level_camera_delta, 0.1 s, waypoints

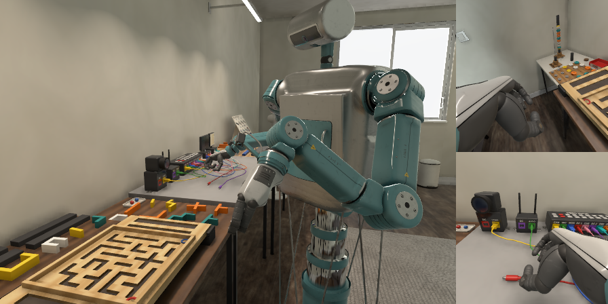R -94 375 1526, -35 79 -50, -82 0 57, 14, tips 17 27 107, 17 67 108, 6 43 74. L 8 246 537, -42 91 8, 19 0 98, 10, tips 17 -29 106, 17 -65 108, 7 -44 74. Base. Camera 436, 0 18 98, 100 0 0

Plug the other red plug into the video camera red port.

R514518526499470501501t500500500i499500500m500500499 L500500501500499500499t500499500i500500500m500500500 B500500501
